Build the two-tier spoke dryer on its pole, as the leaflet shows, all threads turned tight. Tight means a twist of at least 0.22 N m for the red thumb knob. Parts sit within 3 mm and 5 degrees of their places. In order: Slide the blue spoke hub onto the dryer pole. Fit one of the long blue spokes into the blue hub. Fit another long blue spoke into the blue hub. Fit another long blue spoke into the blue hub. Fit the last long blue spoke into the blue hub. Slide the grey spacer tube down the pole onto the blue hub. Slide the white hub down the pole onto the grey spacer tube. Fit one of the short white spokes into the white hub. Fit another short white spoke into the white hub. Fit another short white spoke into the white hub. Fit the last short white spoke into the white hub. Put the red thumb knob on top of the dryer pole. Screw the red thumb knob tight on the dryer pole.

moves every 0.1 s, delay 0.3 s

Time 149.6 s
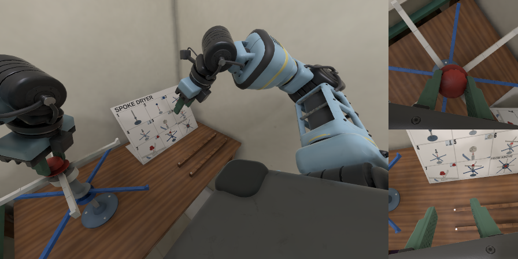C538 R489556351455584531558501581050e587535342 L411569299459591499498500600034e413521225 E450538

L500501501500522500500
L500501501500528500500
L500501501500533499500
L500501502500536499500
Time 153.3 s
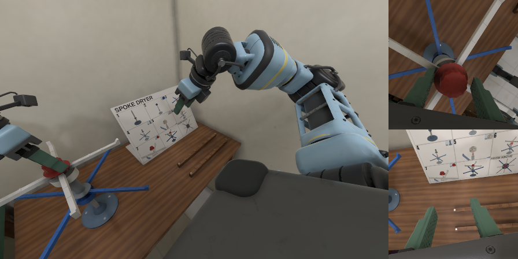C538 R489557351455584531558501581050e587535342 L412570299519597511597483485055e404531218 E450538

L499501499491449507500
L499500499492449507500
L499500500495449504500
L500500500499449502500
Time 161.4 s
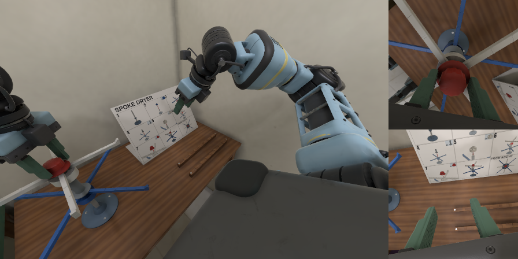C538 R489556351455584531558501581050e587535342 L412570299501600500476500597046e411520222 E450538

L500500500500449500500
L500500500500468500500
L500500500499488500500
hold
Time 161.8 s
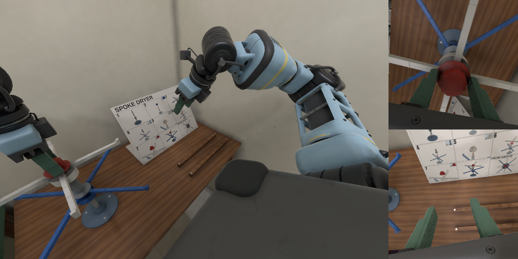C538 R489556351455584531558501581050e587535342 L412570299500600500417500555046e412518222 E450538

hold
L500500500500504500478
L500500500500510500500
L500500500500528500500
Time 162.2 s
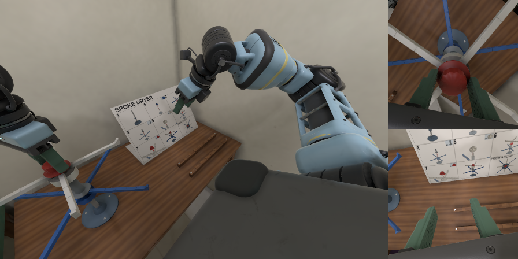C538 R489556351455584531558501581050e587535342 L412570299500600500404501529046e413517223 E450538

L500500500501546500500
L500500500500554500500
L500500500500555500500
L500500500500556500500
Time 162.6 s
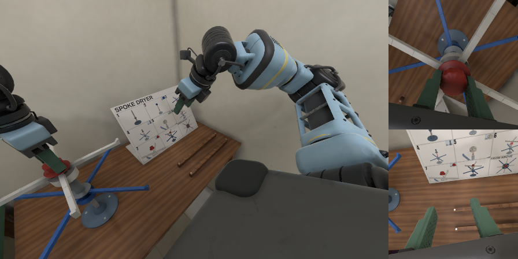C538 R489556351455584531558501581050e587535342 L412570299500600500417500556034e412518222 E450538

L499500500500556500500
L499500501500555499500
L499500501500555499500
L499500501500556500500
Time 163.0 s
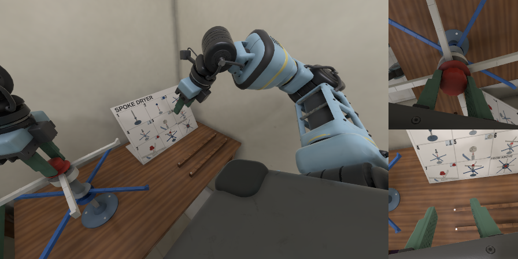C538 R489556351455584531558501581050e587535342 L412570299500600500476500597034e411520223 E450538

L499499501500556500500
L500499501500555500500
L500499502500555500500e501501501
L500499502500556500500
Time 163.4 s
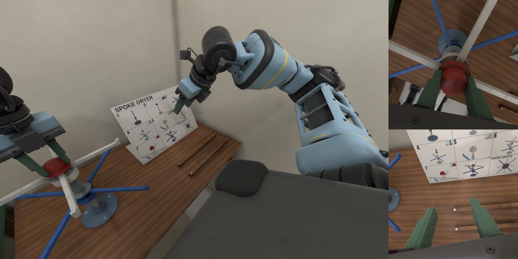C538 R489556351455584531558501581050e587535342 L412570299501600500564500576034e410524223 E450538

L500499502500556500500
L500499502500555500500
L501499502500555500500
L501499502500556499500
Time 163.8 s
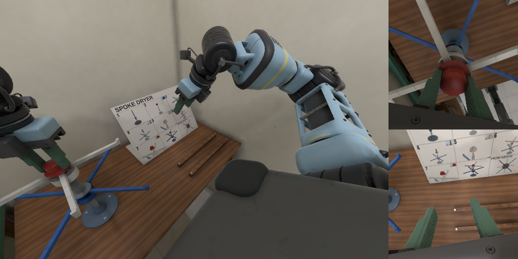C538 R489556351455584531558501581050e587535342 L412570299500600500599500514034e410525223 E450538

L501499502500556499500
L501499502500556499500
L501499502500556499500
L502499501500556500500
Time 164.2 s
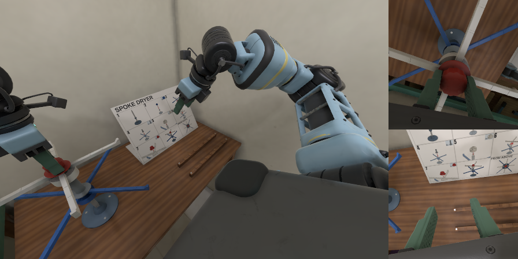C538 R489556351455584531558501581050e587535342 L412570299500600500570500428034e409527224 E450538

L502499501500555500500
L502499501500555499500
L502499501500556500500
L502499501500556500500
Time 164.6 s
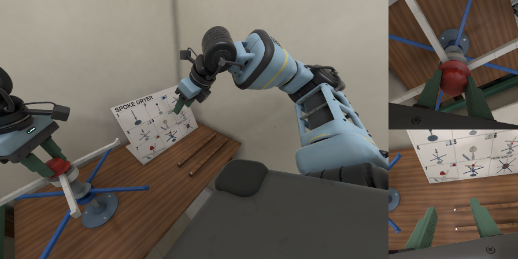C538 R489556351455584531558501581050e587535342 L412570299500600500493500400034e409529224 E450538

L502499500500556500500
L501499500500556500500
L501498500500552500500
L501498500500532500500
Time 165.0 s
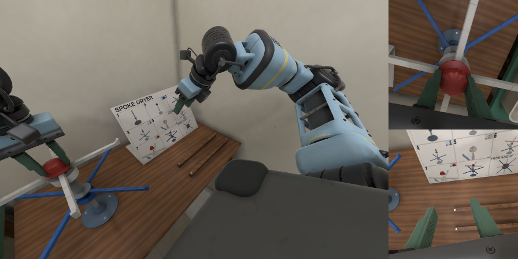C538 R489556351455584531558501581050e587535342 L412570299500600500422500438034e408531224 E450538

L501498500500512500500
hold
hold
hold
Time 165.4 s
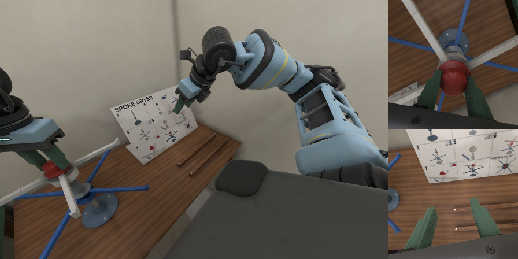C538 R489556351455584531558501581050e587535342 L412570299500600500400500493034e408531224 E450538

hold
L501497500
hold
L501496500
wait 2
L501496500500497500511
L501496500500490500500
L501497500499472500500e503493501
L500502499499454500500
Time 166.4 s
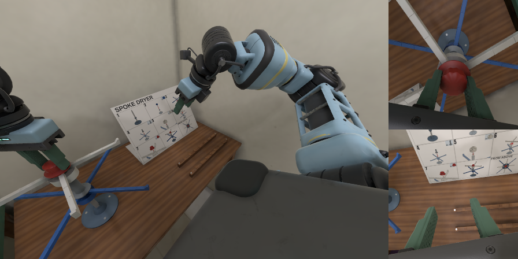C538 R489556351455584531558501581050e587535342 L412570299500600500400500493036e409531224 E450538

L500502500500446500500
L500501500500445500500
L500500500500445500500
L500500500500445500500
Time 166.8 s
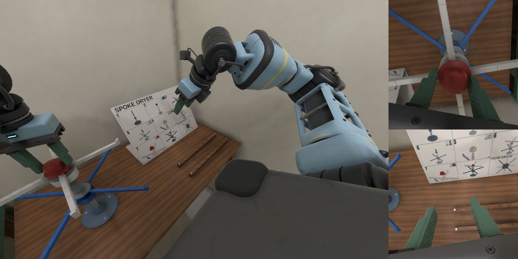C538 R489556351455584531558501581050e587535342 L412570299500600500416500446045e409529224 E450538

L500500500500445500500
L499500500500444500500
L500500500500444500500
L500500499500445500500
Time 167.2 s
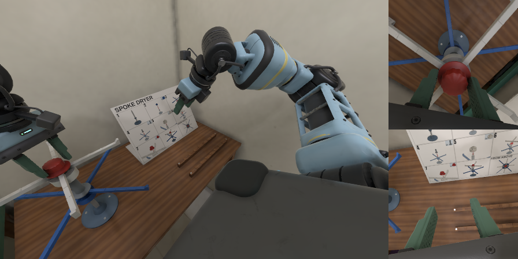C538 R489556351455584531558501581050e587535342 L412569299500600500493500400045e409528224 E450538

L500500499500445500500e501493500
L500500500500444500500
L500500500500444500500
L500500500500445500500
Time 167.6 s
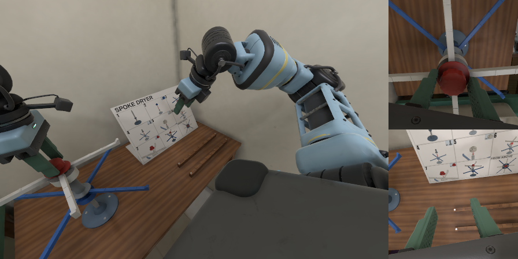C538 R489556351455584531558501581050e587535342 L412569299500600500561499421045e409528224 E450538

L500500500500445500500
L500500500500444500500
L500500500500444500500
L500500500500445500500
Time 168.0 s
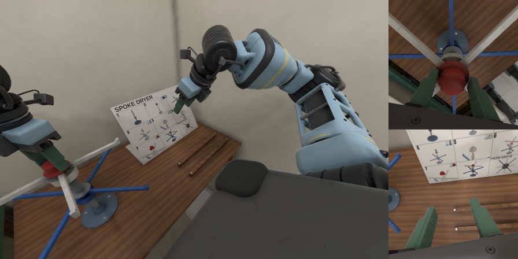C538 R490556351455584531558501581050e587535342 L412569299501600500600499493045e410525223 E450538

L500500500500445500500
L500500500500444500500
L500500500500444500500e503490501
L500500500499445500500
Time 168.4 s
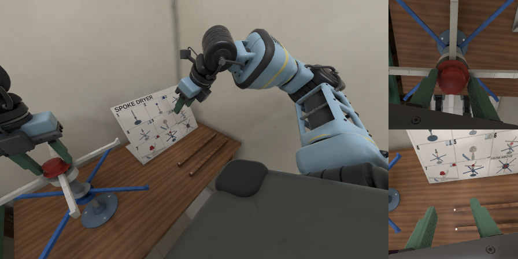C538 R490556351455584531558501581050e587535342 L412569299501600500564499577045e410523223 E450538

L500499500500445500500
L500500500500444501500
L500500500500444500500
L500501500500445500500
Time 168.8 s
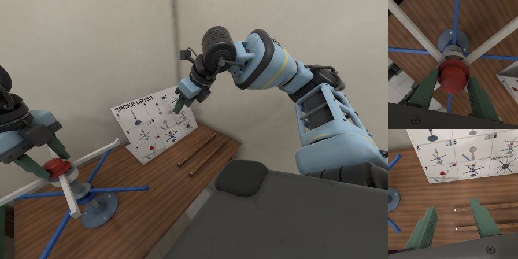C538 R489556351455584531558501581050e587535342 L412570299501600500486500599045e411520223 E450538

L499500500500445500500
L500499500500448500500
L500500500500468500500
L500500500500489500500
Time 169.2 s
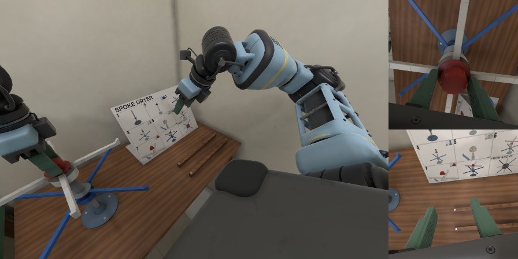C538 R489556351455584531558501581050e587535342 L412570299500600500423500564045e412518222 E450538

L500500500
hold
hold
hold
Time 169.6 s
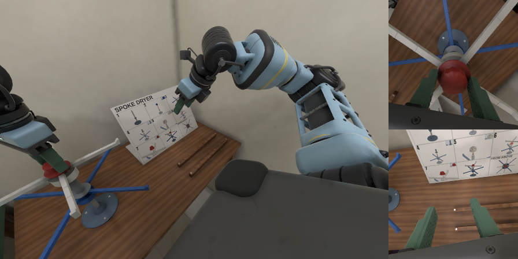C538 R489556351455584531558501581050e587535342 L412569299500600500405500530045e413517222 E450538

L499501500
L499502500
hold
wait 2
L500500500500504500478
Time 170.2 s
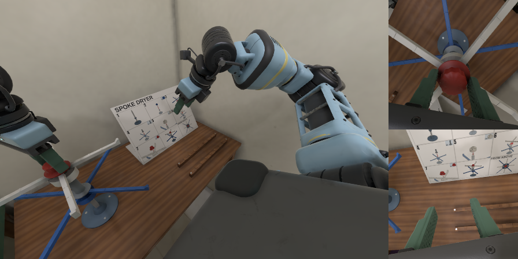C538 R489556351455584531558501581050e587535342 L412570299500600500405500530045e412517222 E450538

L500500500500511500500
L500500500500528500500
L500500500500546500500
L500500500500554500500
L500500500500555500500
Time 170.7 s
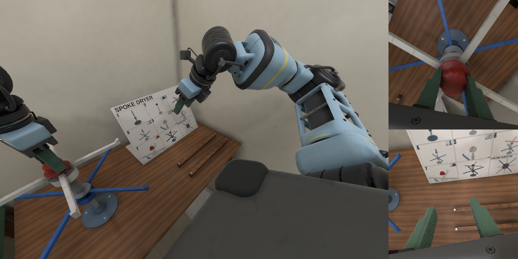C538 R489556351455584531558501581050e587535342 L412570299500600500409500542034e412517222 E450538

L500500500500555500500
L500500500500556500500
L500500501500556500500
L500500501500555500500
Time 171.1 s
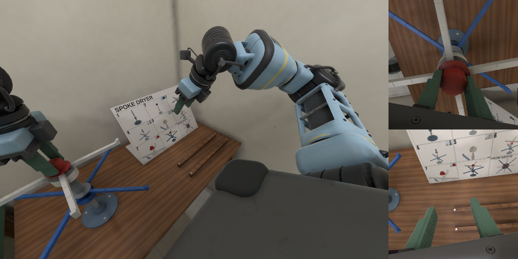C538 R489556351455584531558501581050e587535342 L412570299500600500477500597034e411521222 E450538

L500499501500555500500
L500499501500556500500
L500499501500556500500
L500499501500556500500e501500502
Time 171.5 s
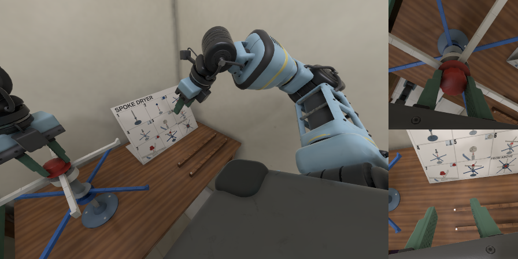C538 R489556351455584531558501581050e587535342 L412570299501600500557500582034e410524223 E450538

L500499501500555500500
L500499501500555500500
L500499502500556500500
L500499502500556500500
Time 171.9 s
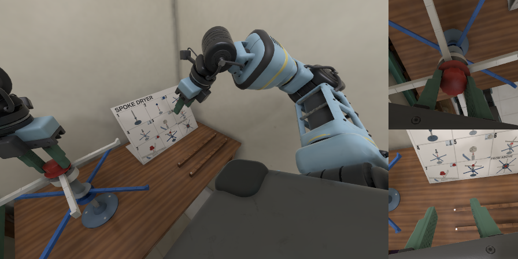C538 R489556351455584531558501581050e587535342 L412570299501600500599499513034e409525223 E450538

L501499502500556500500
L501499501500555500500
L501499501500555500500
L501499501500556500500
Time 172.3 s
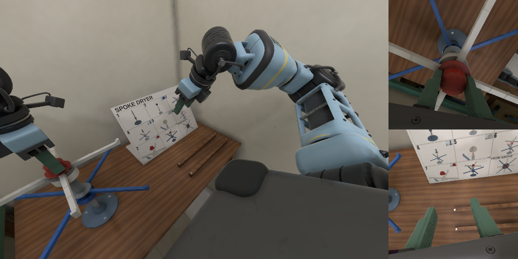C538 R489556351455584531558501581050e587535342 L412570299501600500576499435034e409527224 E450538

L501499501500556500500
L501499501500556500500
L501499501500556500500
L501499501500556500500
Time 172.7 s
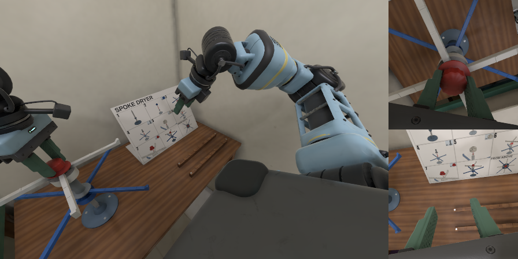C538 R489556351455584531558501581050e587535342 L412570299500600500502500400034e409529224 E450538

L501499501500555500500
L501498501500555500500
L501498501500556500500
L501498500500552500500
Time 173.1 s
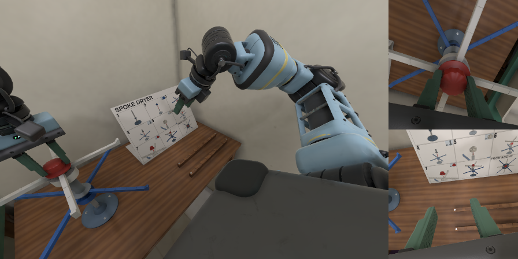C538 R489556351455584531558501581050e587535342 L412570299500600500427500431034e409530224 E450538

L501498500500532500500
L501498500500512500500
hold
hold
